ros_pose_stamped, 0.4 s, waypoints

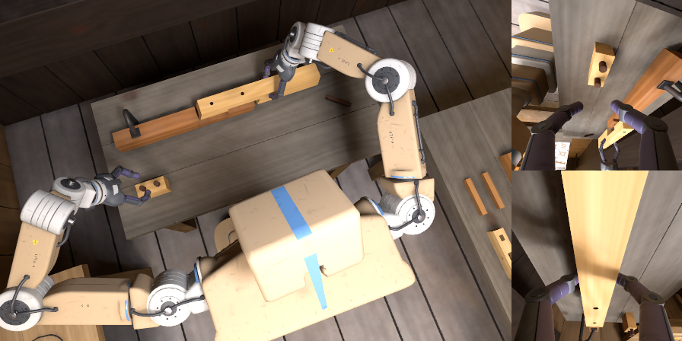R 524 -132 93, 1 38 -92, -100 2 0, 43, tips 0 -29 145, 0 30 146. L 339 315 156, 13 -46 -88, 96 26 0, 41, tips 0 29 146, 0 -28 146. Base. Camera 70 74 1116, 20 -7 -98, -34 -94 0
right_pose: {position: {x: 0.5238, y: -0.1320, z: 0.0933}, orientation: {x: -0.688, y: 0.699, z: 0.136, w: 0.140}}
right_gripper: {position: 0.0430}
right_thumb: {thumb_x: 0.0000, thumb_y: -0.0292, thumb_z: 0.1452}
right_index: {index_x: 0.0000, index_y: 0.0304, index_z: 0.1458}
left_pose: {position: {x: 0.3390, y: 0.3147, z: 0.1564}, orientation: {x: 0.588, y: 0.770, z: -0.150, w: 0.196}}
left_gripper: {position: 0.0409}
left_thumb: {thumb_x: 0.0000, thumb_y: 0.0293, thumb_z: 0.1456}
left_index: {index_x: 0.0000, index_y: -0.0282, index_z: 0.1464}
base: {forward: 0.0000, left: 0.0000, turn_left: 0.000}

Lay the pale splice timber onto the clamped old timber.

right_pose: {position: {x: 0.5250, y: -0.1264, z: 0.0761}, orientation: {x: -0.690, y: 0.696, z: 0.140, w: 0.137}}
right_gripper: {position: 0.0281}
right_thumb: {thumb_x: 0.0000, thumb_y: 0.0009, thumb_z: 0.1335}
right_index: {index_x: 0.0000, index_y: -0.0132, index_z: 0.1259}
left_pose: {position: {x: 0.3390, y: 0.3149, z: 0.1563}, orientation: {x: 0.588, y: 0.770, z: -0.150, w: 0.196}}
left_gripper: {position: 0.0411}
left_thumb: {thumb_x: 0.0000, thumb_y: 0.0295, thumb_z: 0.1457}
left_index: {index_x: 0.0000, index_y: -0.0286, index_z: 0.1464}
